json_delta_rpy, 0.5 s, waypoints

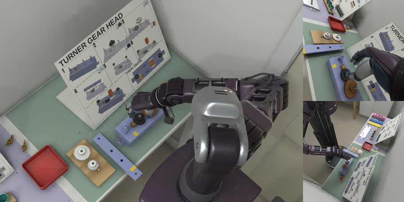R 375 -231 120, 1 0 -100, 82 57 1, 31, tips 13 18 105, 20 61 106, 5 61 105, -8 34 56, -18 33 50. Base. Camera 2 235 1323, 28 -39 -88, -72 -69 8

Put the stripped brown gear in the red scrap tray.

{"arm": {"position": {"x": 12.5, "y": -62.4, "z": -38.9}, "rotation": {"roll": 0.0, "pitch": 0.3, "yaw": -24.5}, "thumb": {"thumb_x": 0.1, "thumb_y": -1.0, "thumb_z": 0.2}, "index": {"index_x": 0.0, "index_y": -0.4, "index_z": -0.2}, "middle": {"middle_x": 0.0, "middle_y": -0.3, "middle_z": -0.4}, "ring": {"ring_x": 0.0, "ring_y": 0.2, "ring_z": 0.2}, "little": {"little_x": 0.1, "little_y": 0.0, "little_z": 0.2}}, "base": {"forward": 0.2, "left": -0.1, "turn_left": 0.0}}
